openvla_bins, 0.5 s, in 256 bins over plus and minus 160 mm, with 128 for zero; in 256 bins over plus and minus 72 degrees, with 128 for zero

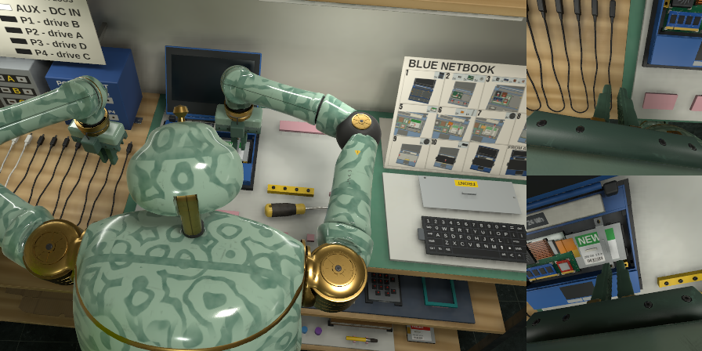R -63 -81 1211, -4 59 81, 100 9 -2, 10. L -367 -42 1107, -2 55 83, 97 22 -12, 12. Base. Camera 1842, 3 -60 -80

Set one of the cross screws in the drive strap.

189 174 97 128 128 128 23 128 128 128 128 128 128 28 128 128 128
